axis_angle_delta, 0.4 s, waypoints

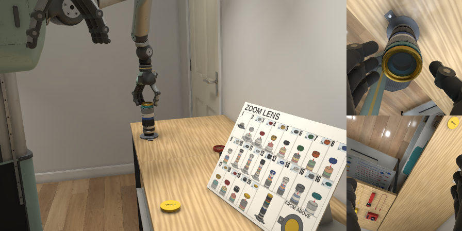R 515 45 1348, 0 0 -100, 0 100 0, 126, tips 0 -75 145, 23 74 147, 0 74 147, -23 74 147. L -127 681 1021, 0 0 -100, 95 32 0, 68, tips 0 43 145, 23 -41 146, 0 -42 146, -23 -42 146. Base. Camera 1231 -270 1363, -75 61 -24, 64 77 -5

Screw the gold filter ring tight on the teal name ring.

right position: 0.0 0.0 0.0
left position: -0.1 0.2 0.0; rotation: 0.00 0.00 1.00 51.3; gripper: 6.8; thumb: 0.0 0.0 0.0; index: 0.0 0.0 0.0; middle: 0.0 0.1 0.0; ring: 0.0 0.0 0.0
base: 0.0 0.0 0.0
